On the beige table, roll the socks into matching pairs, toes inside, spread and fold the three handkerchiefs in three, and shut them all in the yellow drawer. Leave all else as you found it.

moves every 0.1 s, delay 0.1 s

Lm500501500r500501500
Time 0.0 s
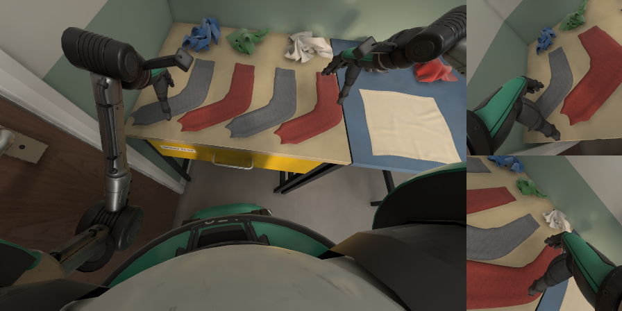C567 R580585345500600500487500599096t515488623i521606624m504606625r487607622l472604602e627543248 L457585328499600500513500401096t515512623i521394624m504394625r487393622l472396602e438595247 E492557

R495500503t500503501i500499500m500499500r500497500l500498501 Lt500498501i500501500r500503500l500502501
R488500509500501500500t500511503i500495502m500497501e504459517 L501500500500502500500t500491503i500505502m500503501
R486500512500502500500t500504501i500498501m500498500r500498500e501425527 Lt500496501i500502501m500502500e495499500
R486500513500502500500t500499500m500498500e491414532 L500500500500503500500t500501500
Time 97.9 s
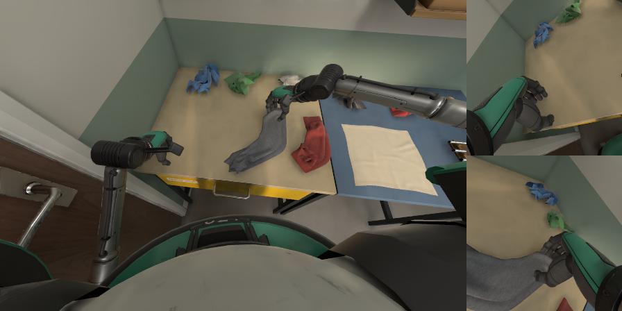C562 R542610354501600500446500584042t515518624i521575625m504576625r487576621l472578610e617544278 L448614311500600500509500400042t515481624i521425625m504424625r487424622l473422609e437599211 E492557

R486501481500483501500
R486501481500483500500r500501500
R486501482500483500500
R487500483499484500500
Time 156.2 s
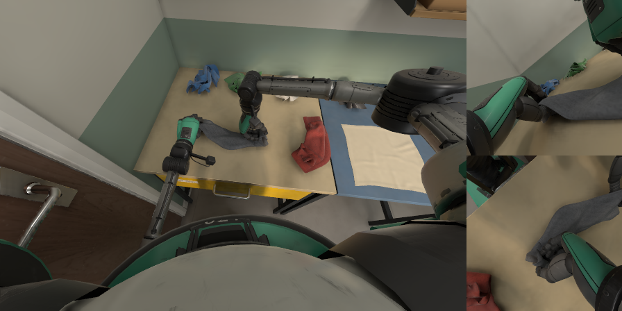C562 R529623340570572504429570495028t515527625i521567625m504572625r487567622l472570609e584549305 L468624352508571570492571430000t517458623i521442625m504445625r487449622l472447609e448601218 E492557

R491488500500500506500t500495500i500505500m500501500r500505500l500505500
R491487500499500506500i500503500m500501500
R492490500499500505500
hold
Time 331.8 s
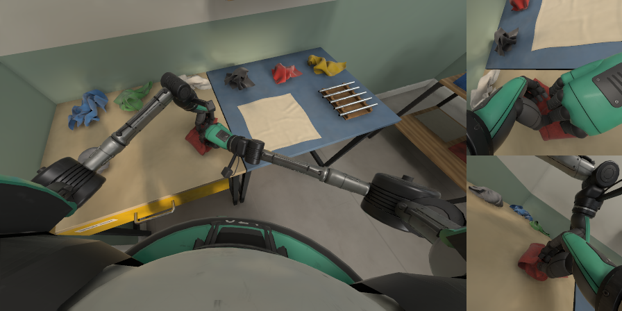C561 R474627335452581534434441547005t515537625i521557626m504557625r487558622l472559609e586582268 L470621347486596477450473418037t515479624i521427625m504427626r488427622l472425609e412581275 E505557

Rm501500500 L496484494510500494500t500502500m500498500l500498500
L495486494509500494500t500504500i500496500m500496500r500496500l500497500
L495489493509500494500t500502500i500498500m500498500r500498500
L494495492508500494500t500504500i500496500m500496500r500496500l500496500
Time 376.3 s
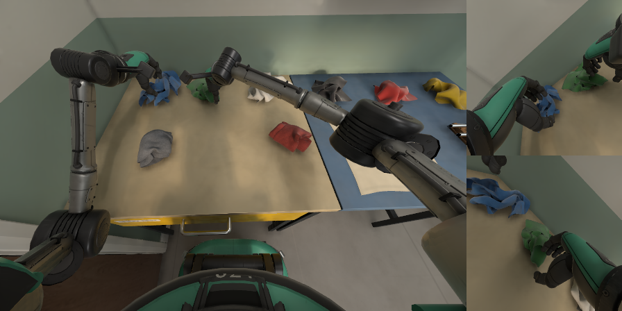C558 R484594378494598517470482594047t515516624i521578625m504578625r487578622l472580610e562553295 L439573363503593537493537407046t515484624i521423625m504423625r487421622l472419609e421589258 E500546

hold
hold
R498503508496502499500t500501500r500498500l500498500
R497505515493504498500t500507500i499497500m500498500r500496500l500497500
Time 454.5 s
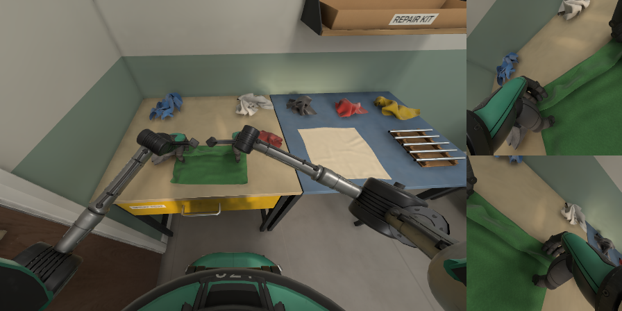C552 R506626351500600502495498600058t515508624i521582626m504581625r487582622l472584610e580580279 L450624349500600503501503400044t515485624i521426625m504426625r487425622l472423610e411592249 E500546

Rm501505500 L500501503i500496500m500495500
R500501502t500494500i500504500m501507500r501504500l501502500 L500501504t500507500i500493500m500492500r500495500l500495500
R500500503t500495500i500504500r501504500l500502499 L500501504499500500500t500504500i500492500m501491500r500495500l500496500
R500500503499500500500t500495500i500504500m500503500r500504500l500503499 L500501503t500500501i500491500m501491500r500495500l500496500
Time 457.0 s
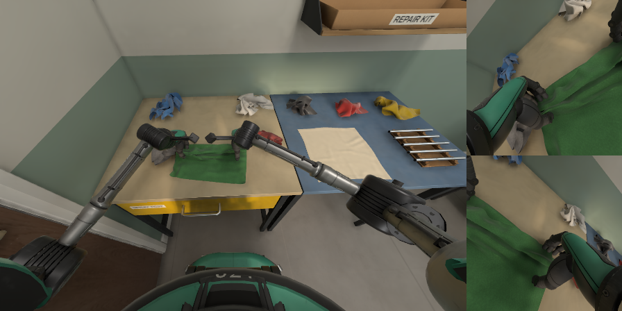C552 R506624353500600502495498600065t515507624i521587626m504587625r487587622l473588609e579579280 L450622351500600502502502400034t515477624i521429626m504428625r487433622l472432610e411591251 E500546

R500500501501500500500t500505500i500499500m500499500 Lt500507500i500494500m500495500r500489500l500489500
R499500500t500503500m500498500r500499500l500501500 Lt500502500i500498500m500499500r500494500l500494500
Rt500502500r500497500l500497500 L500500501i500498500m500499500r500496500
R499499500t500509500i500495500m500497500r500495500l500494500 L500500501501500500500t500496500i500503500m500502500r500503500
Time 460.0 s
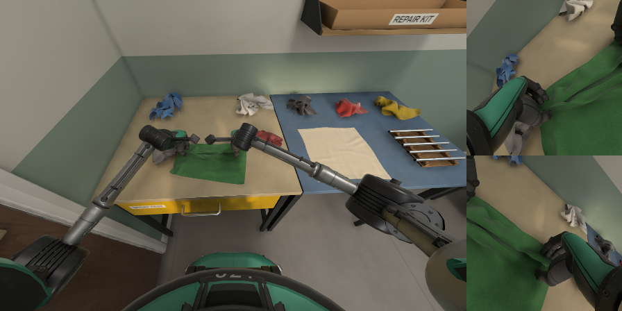C552 R505626354500600503495497600038t515521624i521573625m504573625r487574621l473576609e578579280 L450624353500600504502504400020t515471624i521435625m504436625r487435622l472433609e412592252 E500546

R500502503t499492500i500504500m500504500r500504500l500504500 L499502503499500500500t501511500i500494500m500494500r500495500l500495500
R500501502i500502500m500502500r500502500l500502500 L499502503t501508500i500496500m500496500r500497500l500497500
R500501502t500491501i500505500m500504500r500505500l500504500 L500502504t501511500i500491500m500492500r500494500l500493500
R500501503i500502500m500502500r500502500l500502500 L500502504l500496500
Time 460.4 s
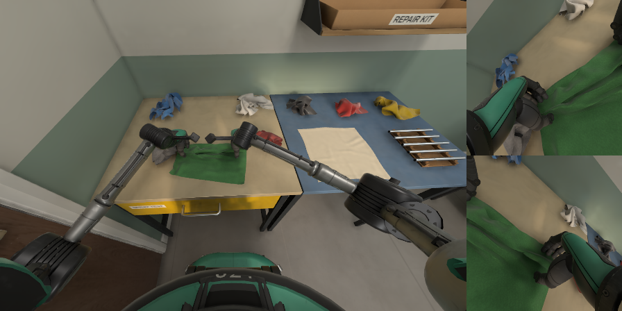C552 R505626355500600503495497600047t515515624i521577626m504577625r487578621l473580609e578579281 L450624354500600503501503400034t515480624i521431625m504430625r487430622l472428609e413591253 E500546

R500502503t500491500i500505500m500505500r500505500l500505500 L500502503t500509500i500490500m500491500r500494500l500494500
R500502503499500500500t500494500i500502500m500503500r500502500l500503500 L500502503t500507500i500492500m500492500r500495500l500496500
R499502502t500492500i500505500m500505500r500505500l500504500 L500502503t500508500i500491500m500491500r500494500l500494500
R499502502t500495500i500503500r500503500 L500502503499500500500t500508500i500492500m500492500r500495500l500495500
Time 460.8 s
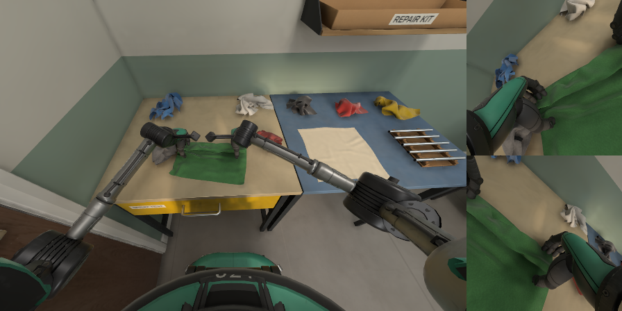C552 R505626356500600502495498600059t515508624i521581626m504582625r487582621l473585609e577578281 L450624356500600503502503400052t515487624i521420625m504420625r487424622l472422609e413591254 E500546

R500501502t500494499i500505500m500505500r500505500l500503500 L500502503t500507500i500493500m500493500r500495500l500495500
R500501503t500495499i500504500m500504500r500504500l500504499 L500502503t501507500i500494499m500493500r500495500l501496500
R500501503t500495499i500504500m500504500r500504500l501502500 L500501504r500496500
R500501503t500495500i500504500m500504500r500504500l500503499 L500501504t501506500i500495500m500493501r500495500l501497500
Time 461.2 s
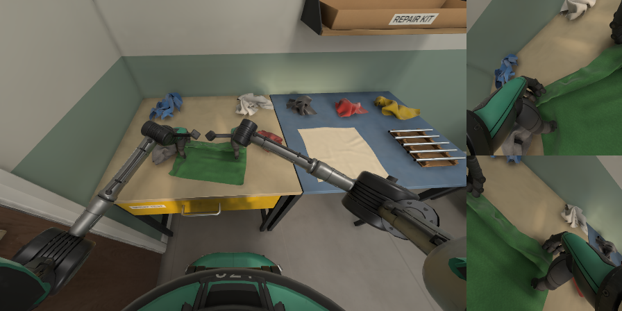C552 R505626357500600502495498600070t515502624i521587626m504587625r487587621l473589609e576578282 L450625357500600502502502400068t515495624i521412625m504413624r487417622l473415609e414591256 E500546

R500501503t500496500i500504500m501505500r500504500l500503499 L500501504t500504500i500501501m500495501
R500501503m501505500l499504499 L500502503t500505500i500500501m500493501r500494500l499495499
R500501502499499500500t500497500i500503500m501506500r500503500l500504499 L499502503499500500500t500500501
R500501503t500497500i500503500m500506500r500503500l500503499 L499502503t500500501i500497500m500493500r500495500l499495499
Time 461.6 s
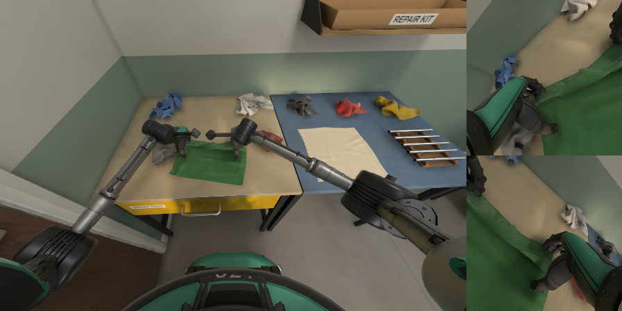C552 R505626359500600502495498600079t515498624i521591626m504592625r487592622l472593608e576578282 L450624359500600503501503400076t515500624i521410625m504408625r487411622l473411609e414591257 E500546

Ri500504500m500507500r500504500l500503499 L499502504l500496499
R499501503t500500501i500503500m500506500r500504500l500503499 L500502504t500502500i500496500m500493500r500496500l500495498
R499501503i500504500m500506500r500504500l500503499 L500502504t500502500i500497500m500493500r500496500
R499500504t500501501m499505500r500503500 L500502504499500500500t500504500i500496500m500493500r500496500l500496498
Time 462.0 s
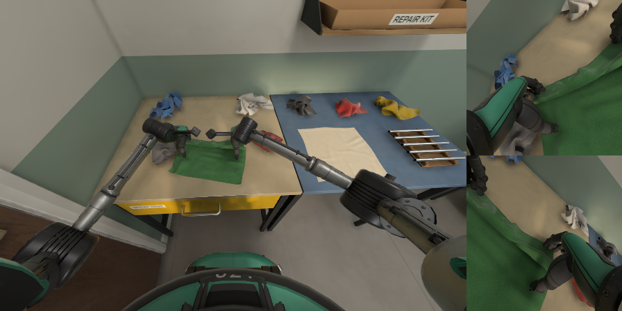C552 R505626359500600501494499600088t515494624i521595626m504599625r487596622l472597606e575578282 L450624360500600502501502400080t515500625i521406625m504404625r487406622l472406607e415590258 E500546

R500501504t500500501i500504500m499505500r500503500l500503499 L499502504t500506500i500496500m500492500r500496500l500495498
R500501504t501498500i500504500m499505500r500504500l500504498 L499502503t500506499
R500501503t501498500m500501500r500504500 L499502503t500508499i500496500m500491500r500495500l499494497
R500501503500500499500t500496499i500503499r500505500l500503498 L500502504499500500500t500508498m499491499
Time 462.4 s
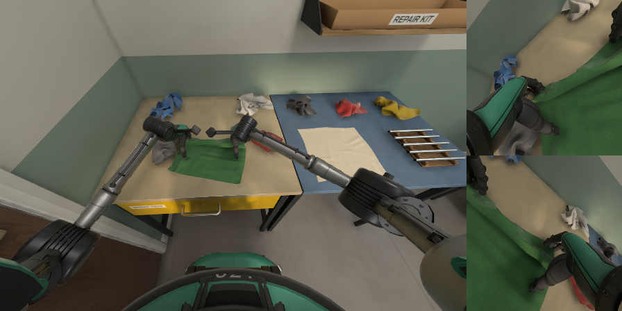C552 R505626361500600501494499600096t515492624i521602626m503605625r487601622l472600604e574577283 L449624361500600501501501400090t515505625i521402625m504399625r487402622l473402606e416590259 E500546

R500501503t500496499l500502499 L500502504t500505499i500497500m499492499r501495499l499496498
R500501503500500500500t500496498i500503499m501501500r500503500l500502499 L499502504t500501500i500498500
R500500503t500497499i500503499m501503500r500503500l499504498 L499502504t500501500i500495499m499494500r500495500l500495497
R500500503499500500500t500499500 L500501503
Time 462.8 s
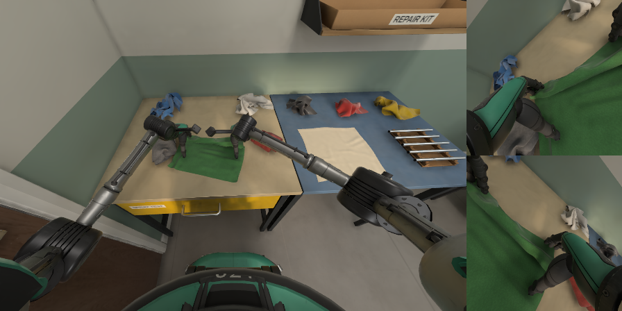C552 R505626362500600501494499600096t515488623i522605625m504604625r487605622l472603603e574577283 L449625363500600501501501400096t515511623i521396625m504390624r488396621l472398604e416590260 E500546

L500501502i500497499m500498501
Rm500502501 Lm500501500
Lm500503501
Li500501500m500504500l499497498
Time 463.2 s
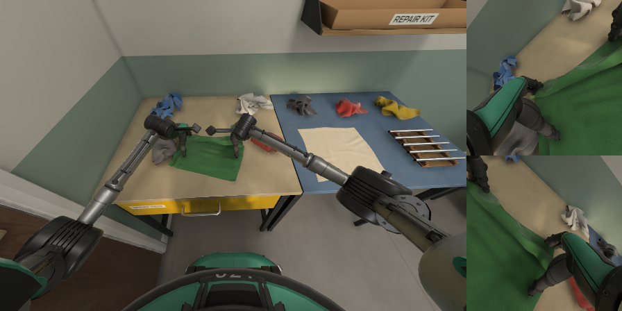C552 R505626362500600500494500600096t515488623i522606624m505608625r487607622l472605602e573577284 L449625363500600501501501400096t515513623i521393624m504388624r487393622l473399604e417590261 E500546

R500501501m499499500 Lm500505501
Lm500506501
Rm499499500
Lm500506501
Rm500499500 Lm500506501
Rm500498500
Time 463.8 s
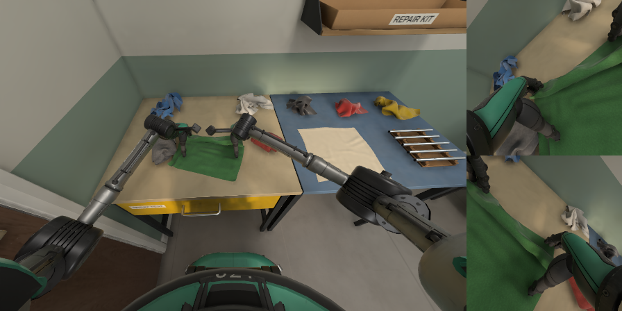C552 R505626362500600500494500600096t515488623i522606624m504608625r487607622l472605602e573577284 L449625363500600501501501400096t515513623i521394624m504391625r487393622l473399604e417590261 E500546

Lm500505501
hold
Lm501505502
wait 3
Rm500498500
L500502500498500500500
Lm500504501
hold
Rm499499501
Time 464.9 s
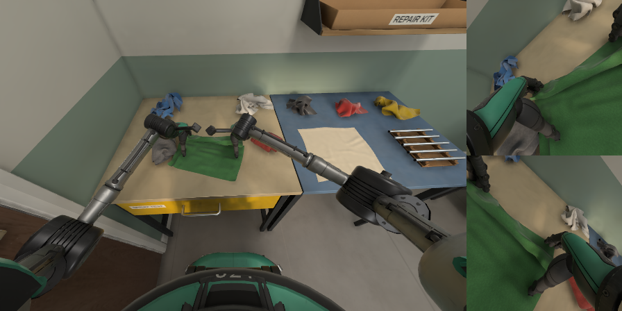C552 R505626362500600500494500600096t515488623i522606624m504606625r487607622l472605602e573577284 L449624364500600501502501400096t515513623i521394624m504394626r487393622l473399604e417590261 E500546

hold
Lm500504500
R500501500
Lm500503500
Rm500499500
hold
hold
Lm500502501
Rm501498501
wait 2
R500500500 L500501499m500502501
R500493500500500500500 L500495499500500500500
R500487499501500500500m500499500 L499489499501500500500m500502501
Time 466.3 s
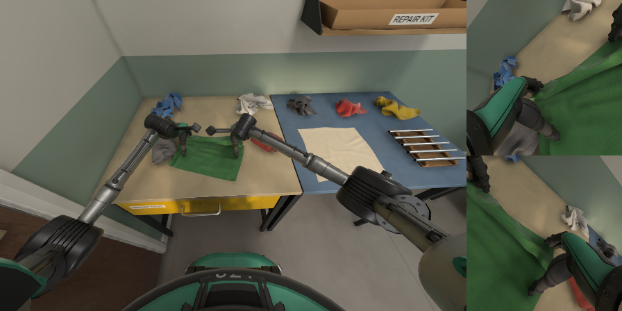C552 R505626362501600500495500600096t515488623i522606624m504606626r487607622l472605602e573577284 L450624363500600501501501400096t515512623i521394624m504394626r487393622l473399604e417590261 E500546

R500484499502500501500 L499486499502500500500m501500500
R500487498502501501500t500503501i499497501m500498499r501496500l500498501 L500487498502500500500t500497501i500503501m500501499r500503500l499499500e494497499
R500491497502502500500 L501492497501502500500t500496501i500507502m500499499r500508500l499502501
R499495496501504500500t500504501i500495501r500498500 L500495498501503500500t500491503i500510503m500501500r500508500l500503502
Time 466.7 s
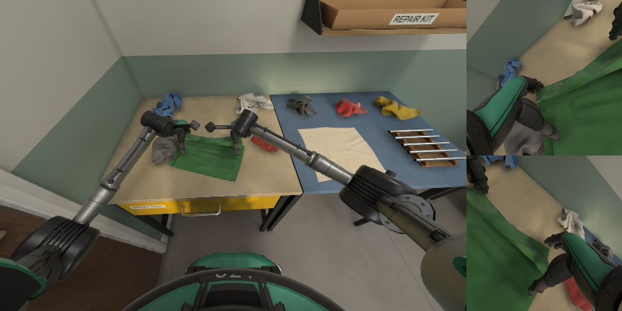C552 R505620362500600503495497600096t515489623i521604625m504604625r488605622l472603603e575576284 L449619363499600503501503400096t515511623i521396624m504396626r487395622l472398604e415589261 E500546

R499498494500505500500t500501500i500497501r500497500l500498501 L499498498500504499500t500497501i500503501m500504500r500502500l500501501
R498499493500505500500t500507502i500494501m500496501r500494500l501495503 L499498498500505499500t500494501i500502500m500502500r500503500l500502501
R498499491500505500500t499503500i500498500m500497500r500499500l500501500 L500498497500505500500t500486502i500506501m500503500r500502500
R498499489500505500500t500505500i500496500m500495500r500496500l500498501e500500499 L500499497500505500500t500498499i500502499m500503500r500504500l500502501
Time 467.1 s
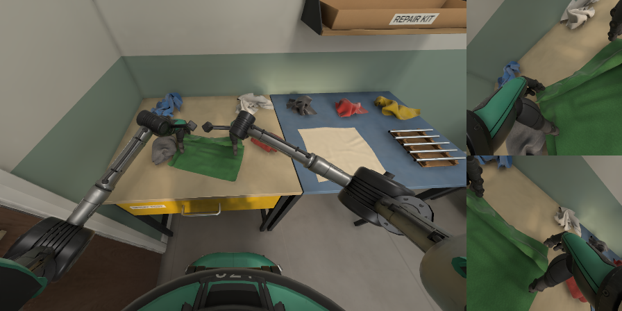C552 R504620359500600504502496600091t515494625i521598626m504601625r488600622l472600605e574577283 L449619362500600504495504400088t515504625i521402626m504399625r487401622l472401605e413588260 E500546

R499498488500505500500t500502500i500497500m500496500r500496500l500497501 L500499497500505500500t500501499i500502499m500505500r500504500l500502501
R499498488500505500500t500504499i500496500m500495500r500493500l500495502 L499499497500504500500t500503498m500507500r500504500l500502501
R498500487499505500500t500501499i500497500m500495500l500495502 L500499496500504500500t500498500i500504500m500505500r500504500l500503501
R497499487499505499500t500504499i500497499m500495500r500496500l500496502 L499499496500504500500t500496500i500505500m500505500r500504500l500504502
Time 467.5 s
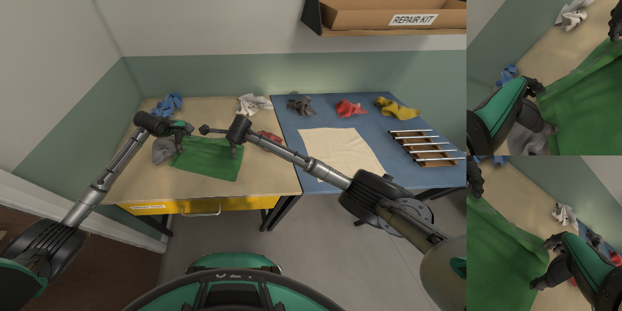C552 R504619355500600504509496599081t515498625i521594626m504595625r488595622l473593608e574578282 L449618361500600504489504401080t515501625i521406625m504405625r487406622l472404607e411588259 E500546

R497499487500506499500t500504500i500497500m500495500r500496500 L499499496500505500500t500496500i500505500m500505500r500504500
R497499487500505500500t500507500i500496500m500495500r500496500l500497500 L499499497500505500500t500494500i500504500m500505500r500504500l500505502
R498499487500505500500i500495500m500495500r500495500l500497500 L500499497500505500500t500497500i500505500m500505500r500504500l500507501
R498499488500505500500t500507500i500493500m499495500r500495500l500495500 L499499497500504500500t500495500i500505500m500505500r500505500l500507501
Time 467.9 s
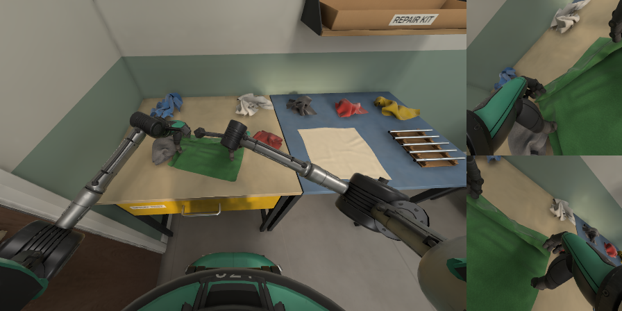C552 R503619349501600504517496599070t515504624i521590626m505589625r488590622l473588609e573580281 L449618359500600504482504402068t515495625i521412625m504411625r487411622l472409609e410587258 E500546

R498500489500505500500i500496500m499495500r500495500l499496500 L499499497500504500500i500505500m500505500r500505500l500505500
R498500491499505500500t500504500i500495500m500495500r500495500l500495500 L499499498500505500500t500494500i500505500m500505500r500505500l500505500
R499500493499505500500t500504500i500496500m500495500r500495500l500496500 L500500498500505500500t500497500i500505500m500505500r500505500l500505500
R500500495500505500500t500504500i500496500m500495500r500495500l500495500 L499500498500504500500t500495500i500505500m500505500r500505500l500505500
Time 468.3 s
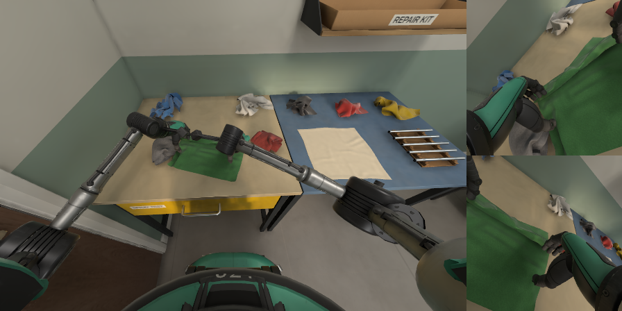C552 R502619345501600503524497597058t515510624i521583626m504583625r488583622l473582609e572581280 L449618358500600504475504403057t515490625i521419625m504417625r487417622l472418609e408586257 E500546

R500500496t500504500i500495500m500495500r500495500 L500501498i500505500m500505500r500505500
R500501496t500504500i500495500m500495500r500495500l500495500 L500501498500501500500t500494500i500505500m500505500r500505500l500505500
R500502497t500504500i500495500m500495500r500495500l500497500 L500502498i500505500m500505500r500505500
R500503497t500504500i500495500m500495500r500495500l500496500 L499503498t500496500i500505500m500505500r500506500l500505500
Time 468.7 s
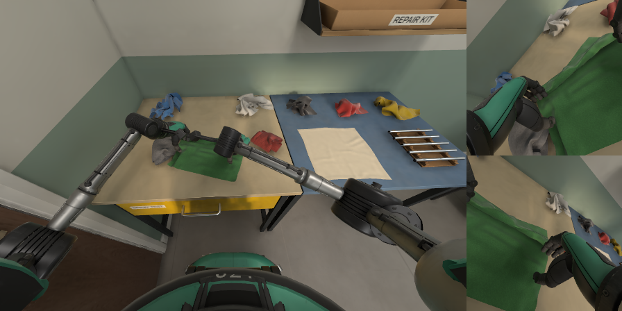C552 R502619344501600504527496596047t515515624i521577626m504577625r488577622l473577609e571582279 L449618358500600504473504404045t515485625i521425625m504423625r488423622l472423609e407586257 E500546

R500504498t500504500i500494500m500495500r500495500l500497500 L499504499t500495500i500504500m500505500
R500504499t500504500 L500504499t500495500
R501503500500501500500t500504500 L500502499t500498500m500501500
Rt500502500 Lt501493498i500504499m500503499
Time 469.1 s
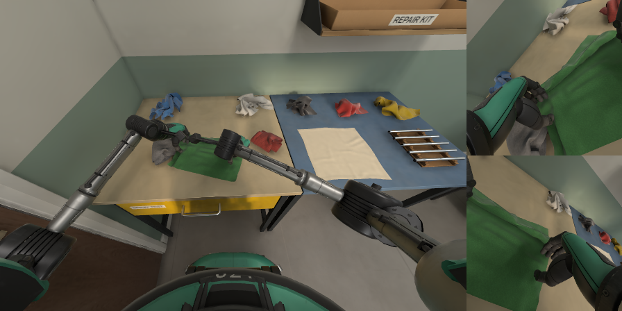C552 R502621343501600503527496596037t515519624i521571626m504571625r488572622l473573609e571583279 L449620357500600504473504404035t515479625i521429625m504429625r488429622l472427609e407586256 E500546

Rt500506499i500496499m500498499 Lt500498500i501500500m500501500
Rt500502500i501500500m500499500 Lt500499500i500499500
R499500499t500504500i500499500m500499500 L500500500
R499503498t499500500i500502500m500501500 L501503500
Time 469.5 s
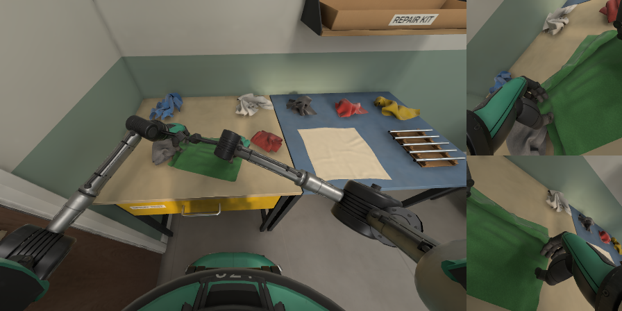C552 R502621343501600503528496596031t515523624i521569625m504570625r488572622l473573609e571583279 L448620357500600504473504404032t515477624i521430625m504430625r488429622l472427609e407586256 E500546

R498506498499499500500i500501500m500501500 L501507500499500500500
R498509497t500499500 L501509499
R498509497499499500500 L502509499
R498509497499499500500 L502509499499500500500
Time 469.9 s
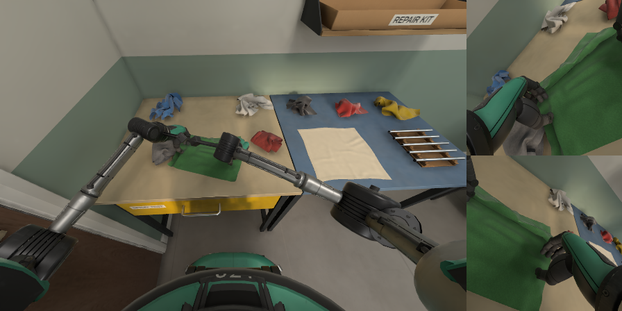C552 R501624342501600502527497596032t515524624i521570625m504571625r488572622l473573609e571583278 L449623357500600503473503404032t515477624i521429625m504430625r488429622l472427609e407587256 E500546

R498508497e501500500 L502508500
L501505500
R500502499
hold
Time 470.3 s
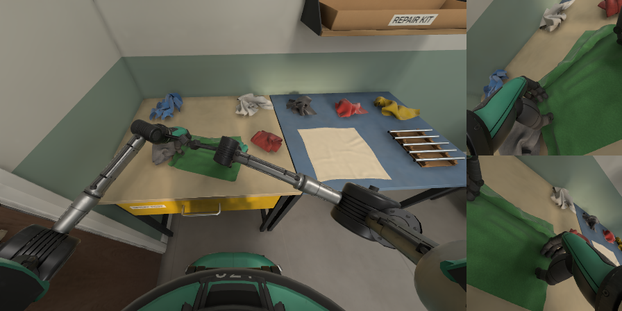C552 R501626341501600502526498596031t515524624i521570625m504571625r488571622l473573609e571584278 L449625357500600502473502404032t514477624i521429625m504430625r488429622l472427609e408587256 E500546

hold
Rt500501500i500499500r500495500l500495500 Lt501497500i500501500m500501500r500505500l500504500
R500501501501500500500t501509498i500495499m500498499r500494500l500494500 L500504500501500500500t501490498i500505499m500503499r500506500l500506500
Rt501519495i500490498m500495499 Lt502480495i500510498m500506498
R501501500t503527491i499486496m500492498r500497500 L500504500501500499500t503471490i500515496m500508497r500503500l500503500
R501500500501500499500t502523491i499487496m500492498r500497500l500498500 L500503500502500499500t503476491i500513496m500508498r500503500l500503500
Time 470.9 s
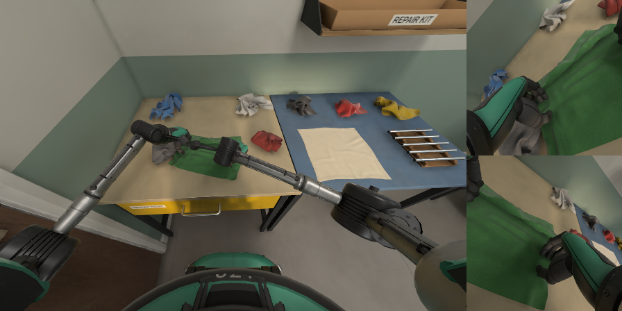C552 R501626341501600503526497596019t516533622i521565624m504569624r488566622l472568609e571584278 L449625357500600502473502404020t515468622i521434624m504433624r488434622l472432609e408587256 E500546

R500500500502500499500t501511496i500492498m500494499r500496500l500496500 Lt502486495i500509498m500506499r500504500l500504500
Rt498481507i501506503m500502502r499500500l500499500 Lt501492497m500504500r500504500l500504500
R500500499501500500500t499485506r500497500l500497500 L500501499501500500500t501493497m500503500r500504500l500504500
R500500500501500500500t499495503i500501501m500501501r500496500l500497500 Lt500494498r500504500l500504500
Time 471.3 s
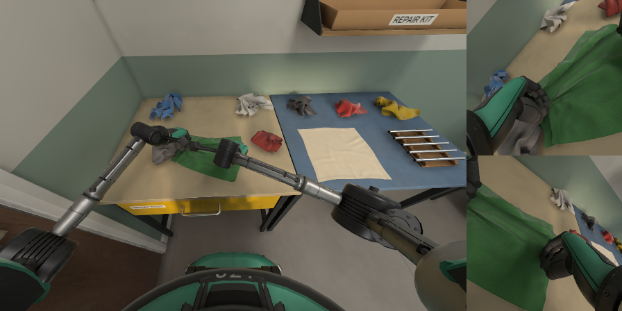C552 R501626341502600504526495596000t516546619i521558623m504561623r488563622l472565609e571584278 L449625357501600504473505404000t517454619i521440623m504441623r488438622l472436609e408588255 E500546

R500500500502500500500t499495502i500501501m500500501r500498500l500498500 L500501499501500500500t500495499i499507498
Rt500504499i500497499m500498499r500498500l500498500 L500501499501500499500t500496499r500503500l500502500
Rt501513496i499492498m500496499r500498500l500498500 Lt500493498i499509498m500502501l500502500
R500501500501500499500t503523490i499487495m500493497 L500502500501500500500m500502500
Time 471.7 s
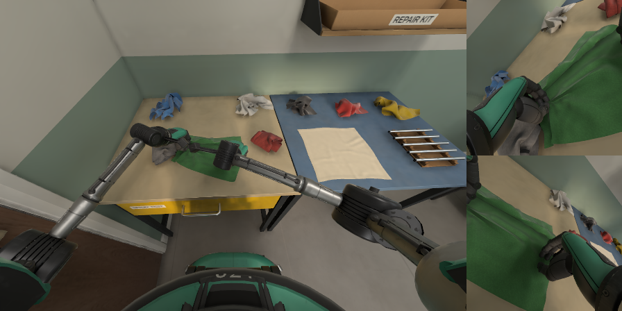C552 R501626341501600506526493596011t515537623i521561625m504563625r488560622l472562609e571584277 L449625357502600506473506404000t517454619i521440624m504443623r488442622l472440609e407588254 E500546

R500500500t503521491i499488496 L500502500501500500500t501489495i500512496m500503499r500502500
Ri500490496m500495498r500498500l500498500 L499502499501500500500t502486494i500513496m500504499l500502500
R500499500501500500500t499486506i500503502m500503503 L499502499501500500500t502485493i499514495m500504499r500502500
R500500500502500500500t499488506i500499502m500501503 L500502499501500500500t502484493i499515495m500504499
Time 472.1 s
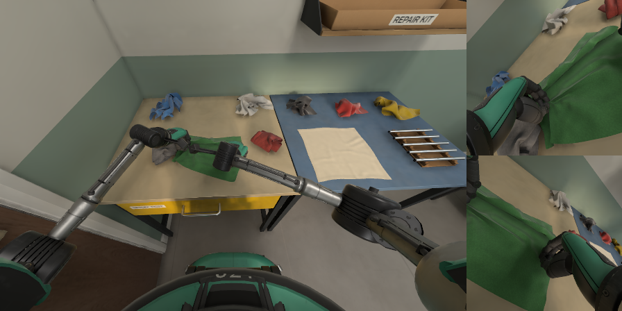C552 R501626341502600507526492596000t516550619i521557624m504557622r488558622l472560609e571584277 L449625357502600508473508404000t516454620i521441625m504445623r488444622l472442609e407588253 E500546

Rt499492505m500499502r500497500l500496500 Lt502483492i499516494m500505498r500502500l500502500
R500501500501500499500t500500502i500495500m500496501r500494500l500495500 L499502499501500500500
Rt500502501i500493499m500495500l500495500 Lt502482491i499517493m500505498r500502500l500502500
Rt500504500i500493499m500495500r500494500l500495500
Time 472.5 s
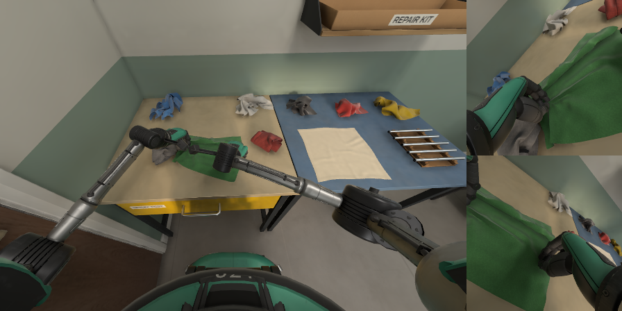C552 R501626341503600510526490596000t515542624i521556626m504556625r488554622l472556609e571584277 L449625357502599510473510404000t516453620i522440625m504446623r488446622l472445609e407588252 E500546

R501502500500500500500t500504500i500494499m500494500r500495500l500495500 L500502500500500500500
Rt500505500i500494499m500495500 Li498518493
Lm501505498
Rt502514495i499489496m501494498
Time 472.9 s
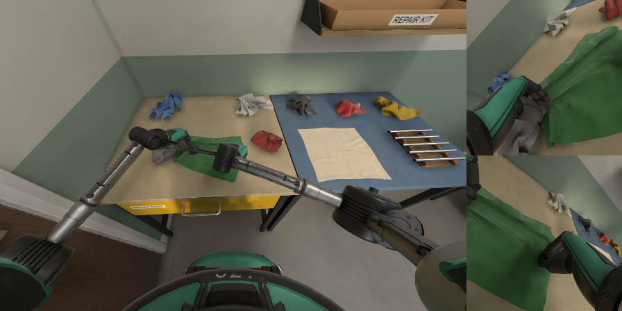C552 R501626341503599510526490596000t515543625i521553626m504551626r487547622l472550609e572584277 L449625357503599511473511404000t517453620i522441625m504446623r488448622l472446609e407588252 E500546

Rt503527489i498483493m501491496 Lt502482491r500501500l500501500
Rt505535482i497480490m501490494 Lm500505498
Rt505535483i498480491
hold
